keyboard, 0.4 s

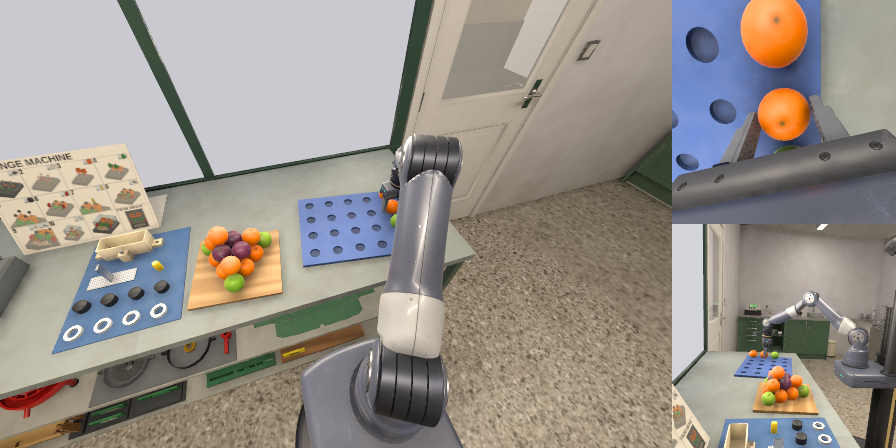R 214 665 677, -3 100 8, 94 0 33, 59. Base. Camera 704, 0 75 66, 100 0 0

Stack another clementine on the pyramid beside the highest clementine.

> f3 w1 x6
